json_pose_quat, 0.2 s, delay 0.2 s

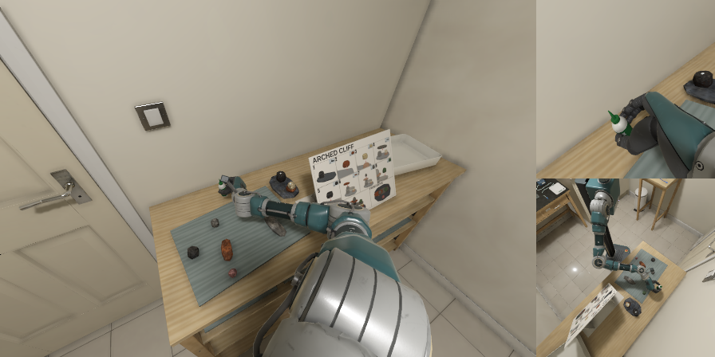R 589 -494 72, 83 10 -55, 16 -99 6, 25, tips 15 26 124, 23 65 125, 6 66 125, -10 43 56, -22 41 51. Base. Head -57 41. Camera 97 -77 670, 41 -63 -66, -84 -54 0
{"arm": {"position": [0.589, -0.494, 0.072], "rotation": [0.013, -0.878, -0.084, -0.472], "gripper": 0.025, "thumb": [0.015, 0.026, 0.124], "index": [0.023, 0.065, 0.125], "middle": [0.006, 0.066, 0.125], "ring": [-0.010, 0.043, 0.056], "little": [-0.022, 0.041, 0.051]}, "base": [0.000, 0.000, 0.000], "head": [-1.000, 0.720]}

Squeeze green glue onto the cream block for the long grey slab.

{"arm": {"position": [0.610, -0.455, 0.060], "rotation": [0.032, -0.835, -0.036, -0.548], "gripper": 0.010, "thumb": [0.017, 0.043, 0.119], "index": [0.022, 0.054, 0.122], "middle": [0.006, 0.059, 0.122], "ring": [-0.010, 0.043, 0.055], "little": [-0.021, 0.041, 0.051]}, "head": [-0.998, 0.720]}
